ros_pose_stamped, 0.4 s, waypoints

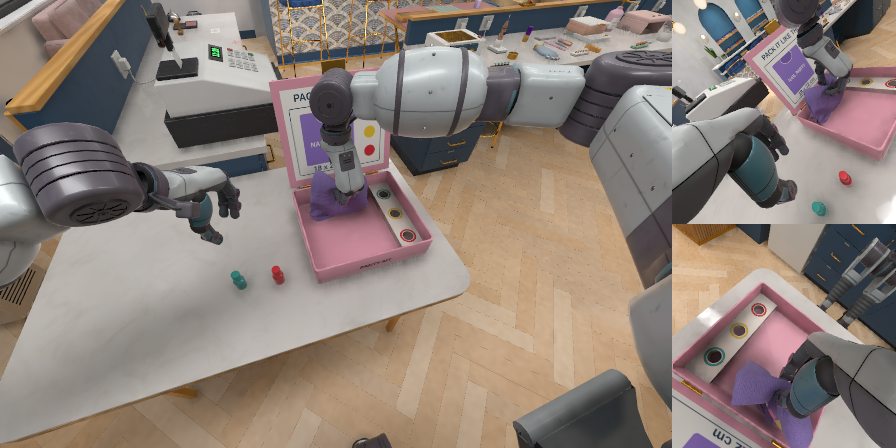R 670 -213 134, 50 1 -86, -86 -2 -50, 3, tips 23 48 152, 30 71 154, 6 71 154. L 570 77 216, 0 -1 -100, -88 48 -1, 44, tips 21 -26 153, 30 -90 155, 5 -90 155. Base. Head -20 52. Camera 194 -26 619, 58 -21 -79, -34 -94 0
right_pose: {position: {x: 0.6697, y: -0.2129, z: 0.1340}, orientation: {x: -0.691, y: 0.674, z: -0.182, w: 0.185}}
right_gripper: {position: 0.0029}
right_thumb: {thumb_x: 0.0232, thumb_y: 0.0479, thumb_z: 0.1519}
right_index: {index_x: 0.0296, index_y: 0.0714, index_z: 0.1539}
right_middle: {middle_x: 0.0059, middle_y: 0.0709, middle_z: 0.1535}
left_pose: {position: {x: 0.5703, y: 0.0773, z: 0.2156}, orientation: {x: -0.511, y: 0.860, z: -0.003, w: 0.000}}
left_gripper: {position: 0.0443}
left_thumb: {thumb_x: 0.0208, thumb_y: -0.0256, thumb_z: 0.1528}
left_index: {index_x: 0.0301, index_y: -0.0902, index_z: 0.1545}
left_middle: {middle_x: 0.0054, middle_y: -0.0903, middle_z: 0.1547}
base: {forward: 0.0000, left: 0.0000, turn_left: 0.000}
head: {pan: -0.349, tilt: 0.906}

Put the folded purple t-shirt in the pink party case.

right_pose: {position: {x: 0.6118, y: -0.2100, z: 0.1042}, orientation: {x: -0.671, y: 0.677, z: -0.215, w: 0.213}}
right_gripper: {position: 0.0000}
right_thumb: {thumb_x: 0.0223, thumb_y: 0.0558, thumb_z: 0.1496}
right_index: {index_x: 0.0294, index_y: 0.0648, index_z: 0.1517}
right_middle: {middle_x: 0.0065, middle_y: 0.0687, middle_z: 0.1525}
left_pose: {position: {x: 0.5703, y: 0.0774, z: 0.2155}, orientation: {x: -0.510, y: 0.860, z: -0.004, w: 0.001}}
left_gripper: {position: 0.0446}
left_thumb: {thumb_x: 0.0209, thumb_y: -0.0253, thumb_z: 0.1529}
left_index: {index_x: 0.0301, index_y: -0.0898, index_z: 0.1545}
left_middle: {middle_x: 0.0055, middle_y: -0.0899, middle_z: 0.1546}
head: {pan: -0.347, tilt: 0.907}
